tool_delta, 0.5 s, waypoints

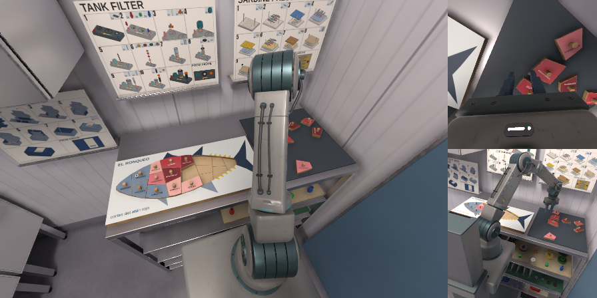R 221 562 648, -3 100 2, 60 1 80, 33. Base. Head -17 49. Camera 640, 0 75 66, 100 0 0

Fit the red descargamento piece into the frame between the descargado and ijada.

R483567509499496533500 B500500500
